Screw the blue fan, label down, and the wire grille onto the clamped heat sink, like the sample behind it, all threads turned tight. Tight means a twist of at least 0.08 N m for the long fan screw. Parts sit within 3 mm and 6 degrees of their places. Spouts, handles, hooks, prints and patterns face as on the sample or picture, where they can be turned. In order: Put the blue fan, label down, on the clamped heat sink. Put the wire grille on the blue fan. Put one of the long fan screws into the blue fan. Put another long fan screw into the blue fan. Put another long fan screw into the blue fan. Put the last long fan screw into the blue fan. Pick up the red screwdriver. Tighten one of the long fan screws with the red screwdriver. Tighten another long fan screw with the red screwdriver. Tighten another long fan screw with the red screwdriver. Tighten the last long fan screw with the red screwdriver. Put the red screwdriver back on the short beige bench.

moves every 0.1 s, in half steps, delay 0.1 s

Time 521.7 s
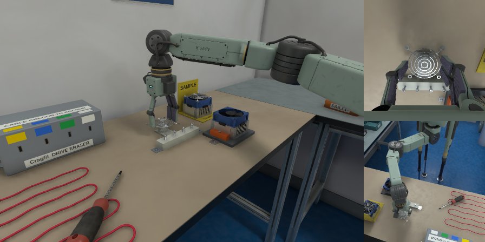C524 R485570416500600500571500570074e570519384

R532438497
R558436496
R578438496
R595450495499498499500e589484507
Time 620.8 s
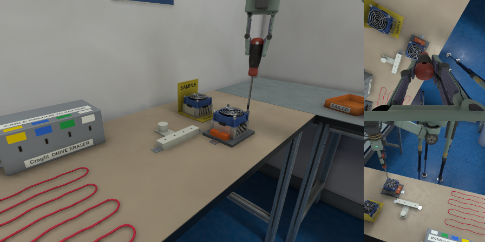C524 R555513412500600500599500485033e626492371

R500498500500372500500e496512507
R500500500500374500500e499504501
R500500500501376499500e501500499
R500500500500372500500e500500500
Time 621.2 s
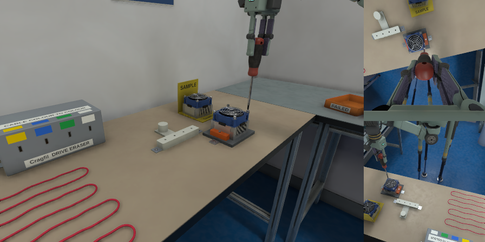C524 R555513412500600500581500558033e625493372

R500500500500374500500e500500500
R500498500500374500500e500500500
R500498500500376500500e500498500
R499500499500376500500e500498500
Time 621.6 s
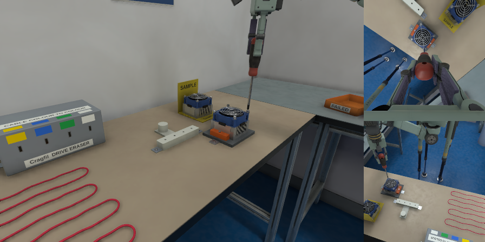C524 R555513412500600500504500600033e625493372

R500500500500372500500e500500500
R500500500500372500500e500502500
R500500500500372500500e500500500
R500500500500372500500e501500499
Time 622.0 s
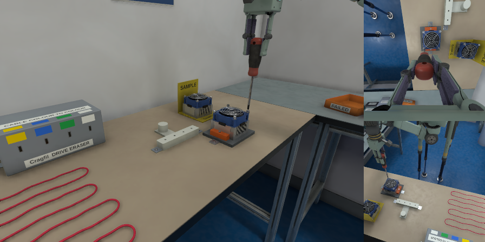C524 R555513412500600500425500567033e625493372

R501500499500376500500e501498499
R500498500500374500500e499498499
R500500500500382500500e501500499
R500506500500422500500
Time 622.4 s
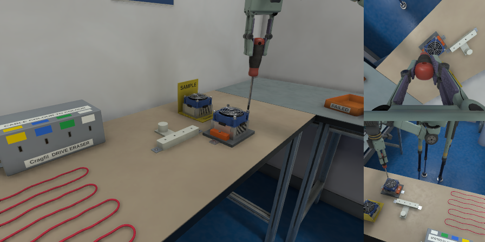C524 R555513412500600500401500484033e625493372

R500512500500476500500
R500510500500544500500
R500506500500594500500
R500504500500620500500e508464477
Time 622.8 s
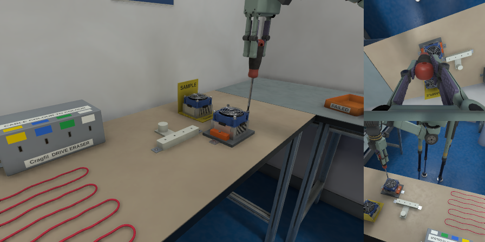C524 R555514412500600500407500463033e626493372

R500504500500628500500
R500504500500628500500e504472481
R499504501500626500500
R499504501500626500500e500492494
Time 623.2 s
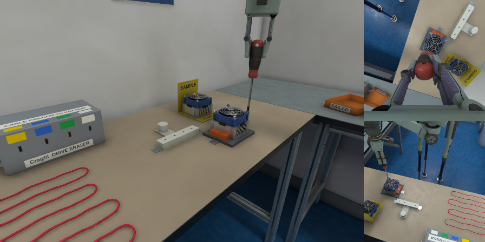C524 R555515411500600500412500547033e627487368

R500504500500628500500e501500499
R500504500500624500500e502508504
R500504500500626500500e501498499
R500504500500626500500e501502501
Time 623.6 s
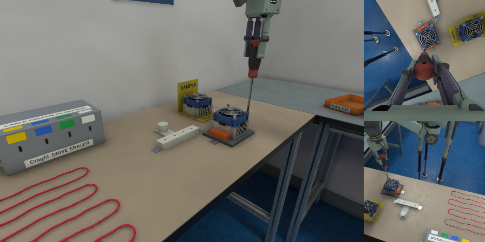C524 R555515412500600500481500598033e627485367

R500504500500626500500e501502501
R500504500500626500500e501504501
R499504501500624500500e497502503
R500504500500626500500e501498499
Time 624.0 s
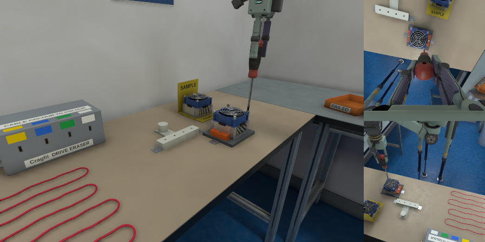C524 R555515412500600500573500568033e627485367

R500504500500624500500e501504501
R500504500500628500500e501500499
R499504501500624500500e497502503
R500504500500628500500e501502501
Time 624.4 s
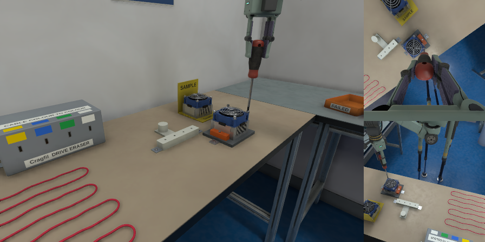C524 R555515412500600500600500498033e627485367

R500504500500624500500e501502501
R500504500500626500500e501504501
R500504500500620500500e500500500
R500504500500576500500
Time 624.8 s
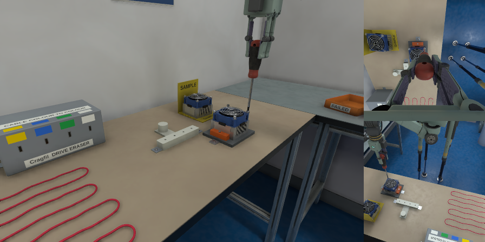C524 R555515411500600500560500420033e627485367

hold
hold
hold
R499496501500500500500
R499490501500492500500
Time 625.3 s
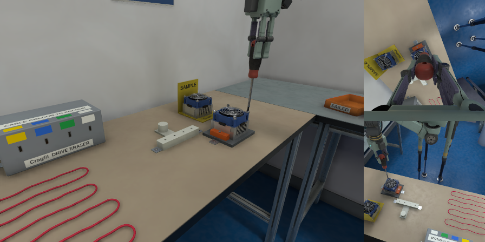C524 R555515411500600500530500405033e627485367

R500490500500452500500
R501494499500404500500
R500498500500378500500
R499500501500374500500
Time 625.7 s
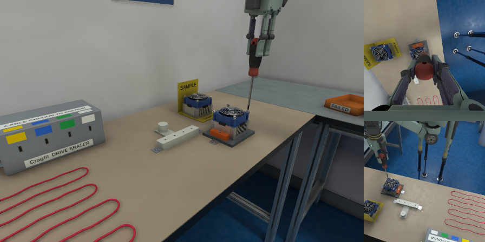C524 R555513411500600500568500427033e626489369

R500500500500374500500e495520514
R500500500500376500500e497510506
R500498500500372500500e500496497
R500500500500372500500
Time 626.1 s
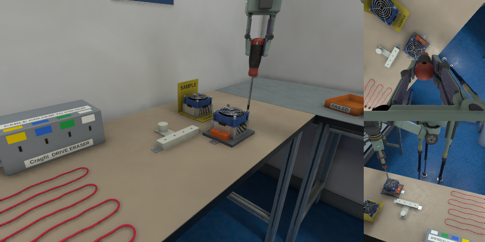C524 R555513412500600500600500495033e626492371

R500500500500376500500e501496499
R500500500500376500500
R500498500500376500500e501494496
R500500500500376500500
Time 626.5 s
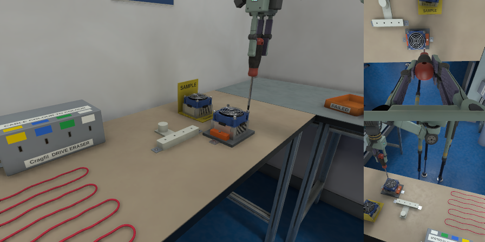C524 R555513412500600500556500583033e625492372

R500500500500376500500e501496496
R499500499500374500500
R500498500500374500500e499508504
R500500500500374500500e502510504
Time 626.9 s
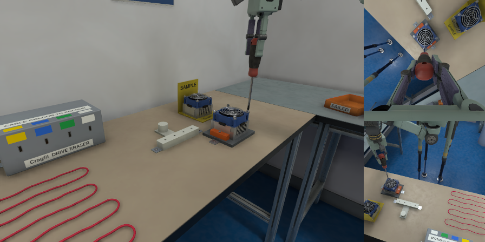C524 R555513411500600500471500596033e625493372

R500500500500374500500e499500501
R499498499500374500500e500500500
R500498500500372500500e500500500
R500500500500376500500e500500500
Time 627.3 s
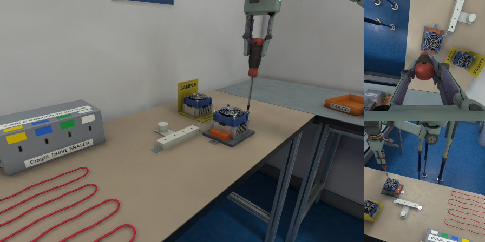C524 R555513411500600500407500538033e625493372

R501500499500374500500e501500499
R500500500500384500500e501500499
R500506500500422500500
R500512500500476500500
